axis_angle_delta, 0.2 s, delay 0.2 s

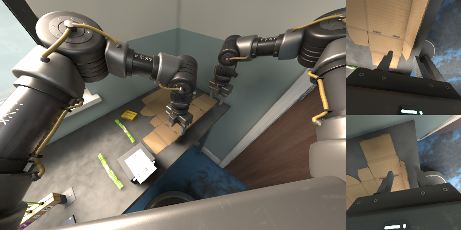R 590 -337 101, 8 -11 -99, -82 -58 0, 55. L 426 -79 101, -3 4 -100, -82 -57 0, 55. Base. Head -9 49. Camera 127 -12 555, 64 -10 -76, -15 -99 0

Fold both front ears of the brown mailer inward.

right position: 0.0 0.1 0.0; rotation: -0.89 -0.44 0.12 0.2
left position: -2.3 0.7 0.2; rotation: 0.82 0.57 0.05 5.3
base: 0.0 0.0 0.0
